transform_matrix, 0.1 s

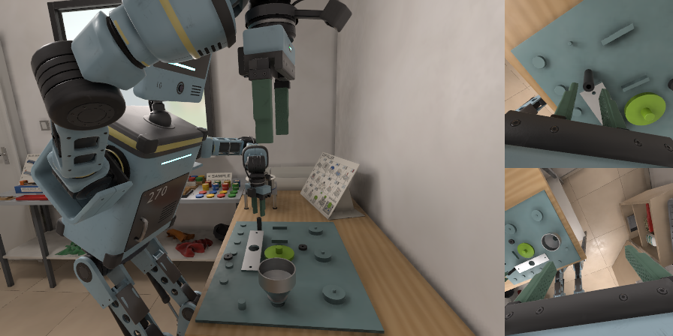R 569 -348 494, 0 0 -100, 0 -100 0, 110. L 363 255 109, 1 0 -100, 85 -52 1, 35. Base. Camera 644 -705 517, -29 93 -21, 96 29 -4
right matrix: 1.000 0.000 0.004 0.569 0.000 -1.000 -0.001 -0.348 0.004 0.001 -1.000 0.494; gripper: 0.110
left matrix: 0.520 0.854 0.008 0.363 0.854 -0.520 -0.001 0.255 0.003 0.007 -1.000 0.109; gripper: 0.035
base: 0.000 0.000 0.000

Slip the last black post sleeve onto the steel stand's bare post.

left matrix: 0.521 0.854 0.008 0.363 0.854 -0.521 -0.002 0.255 0.002 0.008 -1.000 0.106
